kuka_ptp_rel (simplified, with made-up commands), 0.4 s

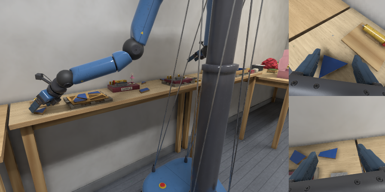R joints 60 -8 110 49 -76 116, 414 -465 171, 82 5 -57, 6 -100 0, 94. L joints 72 14 61 44 -39 120, 342 720 30, 61 47 -64, 61 -79 0, 76. Torso joints 830. Base. Camera -558 758 325, 77 -56 -31, -59 -81 0

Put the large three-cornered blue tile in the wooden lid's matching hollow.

R: PTP_REL {A1 -0.12, A2 -0.06, A3 0.10, A4 -0.08, A5 0.07, A6 0.09}
L: PTP_REL {A1 -0.07, A2 0.69, A3 -1.97, A4 0.80, A5 0.94, A6 -0.99}
